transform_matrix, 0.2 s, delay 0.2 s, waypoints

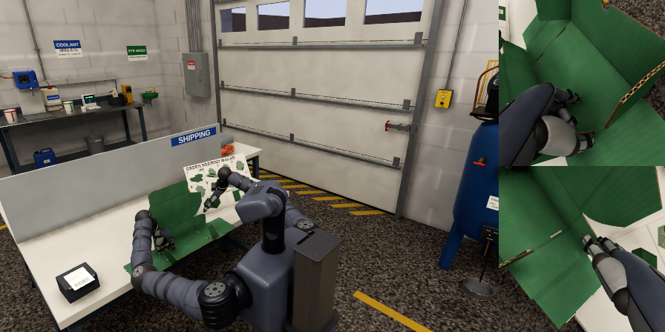R 619 -247 905, -34 -12 -93, 88 32 -36, 29, tips 55 104 75, 27 143 96, 4 153 102, -17 145 97, -40 123 85. L 655 92 826, 11 20 -97, 4 98 21, 25, tips 16 -35 126, 21 -105 124, 5 -46 104, -13 -107 121, -29 -105 102. Base. Camera -471 621 1739, 65 -65 -38, -71 -70 -2
right matrix: -0.338 0.877 -0.341 0.619 0.941 0.317 -0.117 -0.247 0.005 -0.361 -0.933 0.905; gripper: 0.029; thumb: 0.055 0.104 0.075; index: 0.027 0.143 0.096; middle: 0.004 0.153 0.102; ring: -0.017 0.145 0.097; little: -0.040 0.123 0.085
left matrix: -0.993 0.042 0.109 0.655 0.064 0.977 0.203 0.092 -0.098 0.208 -0.973 0.826; gripper: 0.025; thumb: 0.016 -0.035 0.126; index: 0.021 -0.105 0.124; middle: 0.005 -0.046 0.104; ring: -0.013 -0.107 0.121; little: -0.029 -0.105 0.102
base: 0.000 0.000 0.000

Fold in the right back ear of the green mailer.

right matrix: -0.326 0.882 -0.341 0.642 0.945 0.306 -0.114 -0.233 0.004 -0.360 -0.933 0.870; index: 0.027 0.144 0.097; little: -0.040 0.123 0.086
left matrix: -0.995 0.029 0.100 0.657 0.052 0.972 0.231 0.095 -0.090 0.235 -0.968 0.813; gripper: 0.011; thumb: 0.017 -0.057 0.118; index: 0.021 -0.106 0.125; middle: 0.006 -0.039 0.101; ring: -0.013 -0.107 0.122; little: -0.029 -0.106 0.101
